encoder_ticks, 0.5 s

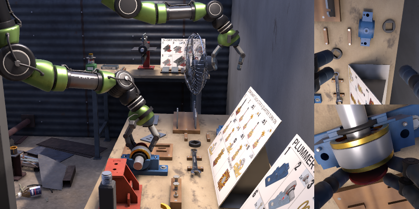R joints -38 4 75 -34 -53 -115, 466 26 883, 1 8 -100, -98 19 1, 41, tips 0 -29 145, 12 31 146, -12 27 146. L joints 13 49 44 14 -54 159, 789 364 1114, 0 0 -100, 100 -7 0, 80, tips 0 49 145, 12 -48 146, -12 -48 146. Torso joints 839. Base. Camera 594 -1108 1350, -6 96 -27, 100 7 0
1619,2097,2898,1666,1448,738,41,0,-29,145,12,31,146,-12,27,146,2197,2603,2546,2202,1430,3857,80,0,49,145,12,-48,146,-12,-48,146,839,0,0,2048

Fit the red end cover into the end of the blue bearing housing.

1619,2101,2871,1656,1466,753,34,0,-25,144,12,26,146,-12,26,146,2196,2604,2545,2201,1430,3858,80,0,50,145,12,-48,146,-12,-48,146,839,0,0,2048
